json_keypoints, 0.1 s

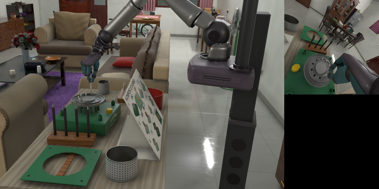R 634 79 216, 2 6 -100, 32 95 6, 0, tips 15 39 125, 16 56 125, 7 44 65, -10 41 58, -22 40 53. Base. Camera -37 1343 666, 29 -89 -35, -95 -31 3
{"arm": {"points": [631.4, 72.3, 335.8, 630.3, 69.9, 215.5, 636.7, 88.9, 216.7], "thumb": [15.0, 39.3, 124.6], "index": [16.1, 56.4, 125.3], "middle": [6.7, 43.8, 64.9], "ring": [-9.7, 41.4, 57.7], "little": [-21.5, 40.5, 52.8]}, "base": [0.0, 0.0, 0.000]}

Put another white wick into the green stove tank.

{"arm": {"points": [632.2, 72.6, 329.4, 631.5, 70.4, 209.0, 637.8, 89.3, 210.3], "thumb": [15.4, 46.8, 122.4], "index": [17.2, 49.3, 123.0], "middle": [6.6, 43.7, 65.6], "ring": [-9.8, 41.1, 58.0], "little": [-21.2, 40.5, 52.9]}, "base": [0.0, -0.1, 0.000]}
